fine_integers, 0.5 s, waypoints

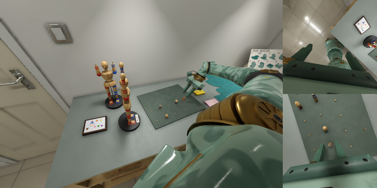R 266 -663 81, 20 37 -91, 87 -49 0, 33. L 417 200 380, 0 0 -100, 0 -100 0, 110. Base. Head -46 42. Camera 135 -60 551, 52 -53 -67, -72 -70 0
26638,-66282,8120,-24756,-14568,-5451,3329,41738,19971,38043,-31401,0,40,11000,0,0,0,-7990,7390

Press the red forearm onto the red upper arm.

26387,-66250,3247,-24759,-14564,-5445,2390,41766,19981,38031,-31402,0,40,11000,0,1,1,-7986,7391
